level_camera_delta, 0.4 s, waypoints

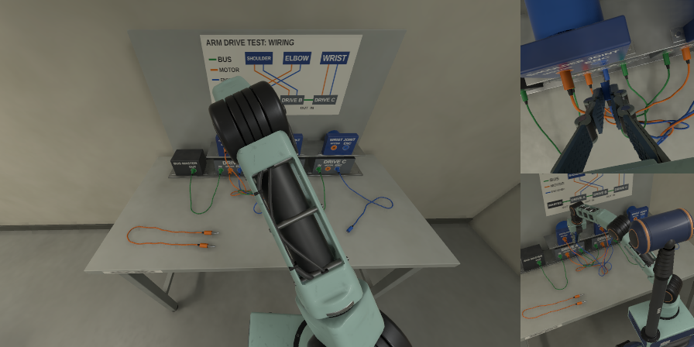R -100 472 652, -1 96 29, 100 0 2, 12. Base. Camera 663, 0 67 74, 100 0 0

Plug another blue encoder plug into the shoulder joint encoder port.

R500498520500500500489 B500500500
